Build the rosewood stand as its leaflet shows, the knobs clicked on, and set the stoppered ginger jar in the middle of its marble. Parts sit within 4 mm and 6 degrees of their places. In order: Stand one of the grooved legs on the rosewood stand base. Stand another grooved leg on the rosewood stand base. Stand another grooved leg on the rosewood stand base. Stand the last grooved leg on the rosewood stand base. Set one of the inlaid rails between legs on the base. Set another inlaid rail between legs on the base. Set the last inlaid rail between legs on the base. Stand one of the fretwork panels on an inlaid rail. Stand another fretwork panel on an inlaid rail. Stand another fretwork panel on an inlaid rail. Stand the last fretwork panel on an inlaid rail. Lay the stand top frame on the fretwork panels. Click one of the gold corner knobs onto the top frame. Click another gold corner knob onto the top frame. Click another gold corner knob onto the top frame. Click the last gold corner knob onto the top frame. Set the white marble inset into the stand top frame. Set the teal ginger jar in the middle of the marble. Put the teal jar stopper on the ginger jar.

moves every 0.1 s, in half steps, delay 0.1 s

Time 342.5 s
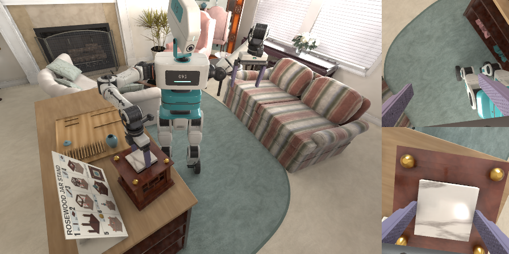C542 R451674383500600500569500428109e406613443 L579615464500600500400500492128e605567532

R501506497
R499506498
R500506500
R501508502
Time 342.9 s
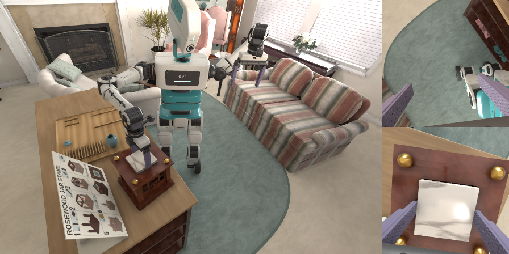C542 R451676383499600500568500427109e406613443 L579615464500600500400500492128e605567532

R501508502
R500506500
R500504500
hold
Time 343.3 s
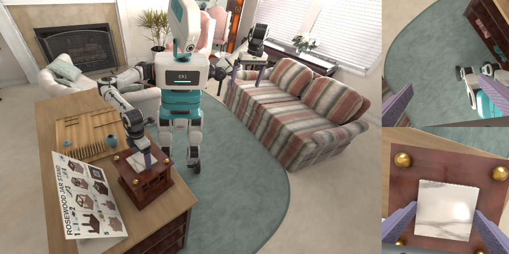C542 R451678383499600500568500427109e406615443 L579615464500600500400500492128e605567532

hold
R500504500500500500514
hold
hold
hold
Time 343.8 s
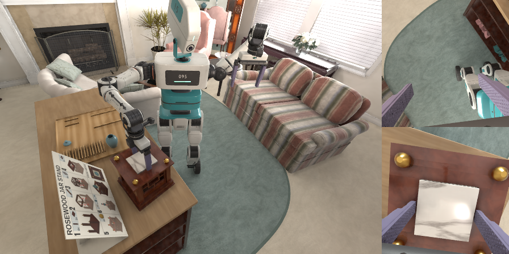C542 R451678383500600500568500427116e406615443 L579615464500600500400500492128e605567532

hold
R500500500
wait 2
R493464508500504500466
R481434519500510500500e479464516
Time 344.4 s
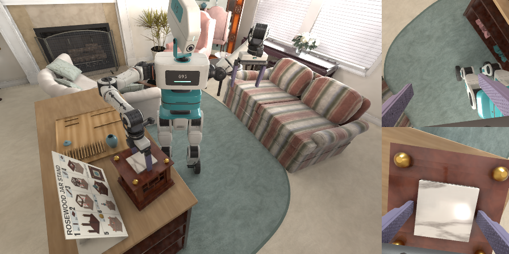C542 R451678383500600500568500427123e406615443 L579615464500600500400500492128e605567532

R459442542500522500500e447468532
R437468564500534500500e420484546
R426482575502542499500e411494558
R422488576502544499500
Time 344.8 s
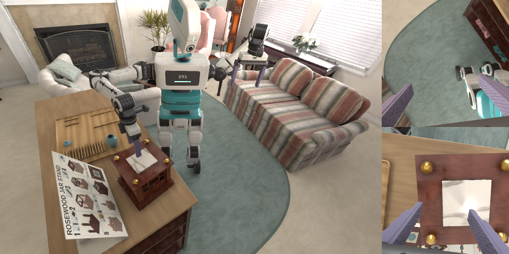C542 R440667394500600498552499415089e394609450 L579615464500600500400500492128e605568532

R423492578502542499500
R423498578503542501500
R426514575503542501500
R428532574504540498500
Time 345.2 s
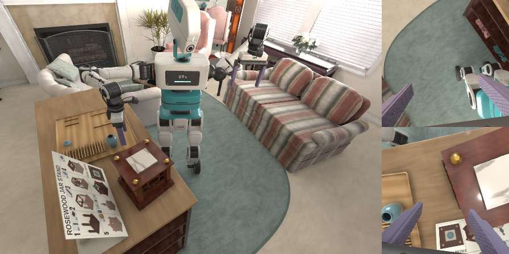C542 R423666410500600498521498402089e376611465 L579615464500600500400500492128e605568532

R430546570504538498500
R433554566503538501500
R437558564503536501500
R437558564503536501500
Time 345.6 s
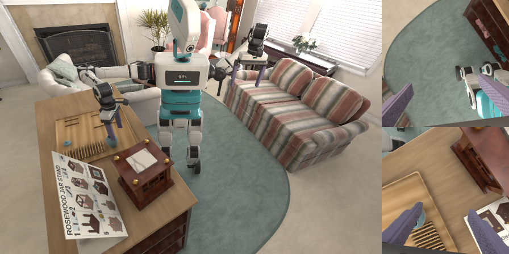C542 R408676425500600499492499400089e363618483 L579615464500600500400500492128e605568532

R435558565503536501500
R437558564500534500500
R438560564500534500500
R443560559502532499500
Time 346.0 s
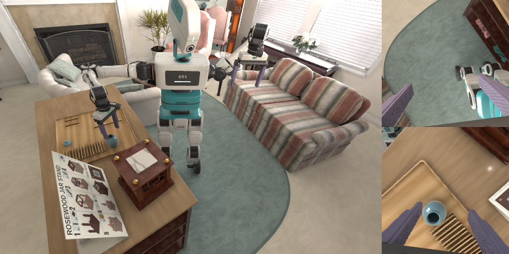C542 R394690440500600499465499406089e357625503 L579615464500600500400500492128e605568532

R457558543503524501500
R473554525501514502500
R487532514500506500500e502508517
R496508505500502500500
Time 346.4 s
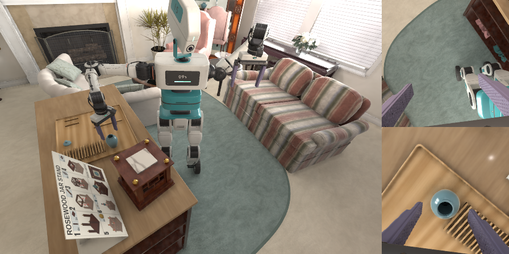C542 R386701448500600500451500413089e356627516 L579615464500600500400500492128e605568532

hold
hold
hold
hold
R500502500
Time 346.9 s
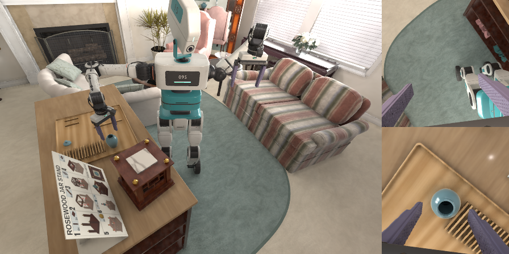C542 R385702448500600500450500413089e356628517 L579615464500600500400500492128e605568532

hold
hold
hold
R501520497
R501540497
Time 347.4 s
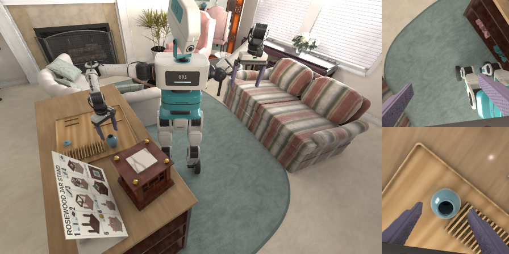C542 R385702448500600500450500413089e356628517 L579615464500600500400500492128e605568532

R500546500
R500544500
R500542500
R500540500
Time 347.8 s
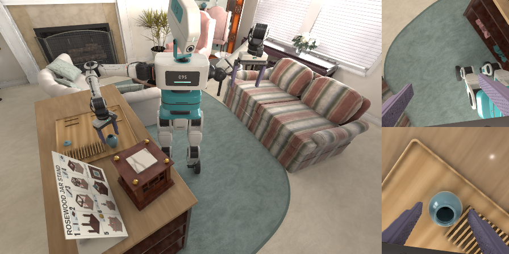C542 R385710448500600500450500413089e356628515 L579615464500600500400500492128e605568532

R500524500
hold
hold
R500500500500500500474
hold
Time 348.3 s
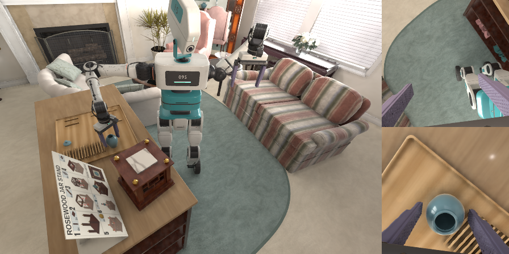C542 R385717448500600500450500413089e356627513 L579615464500600500400500492128e605568532

hold
hold
hold
hold
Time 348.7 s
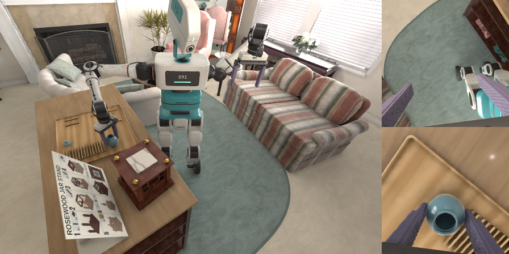C542 R385717448500600500450500413071e356627513 L579615464500600500400500492128e605568532

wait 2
R511468490500504500490
R524436476500508500500
R537424463500514500500
R546426454500518500500
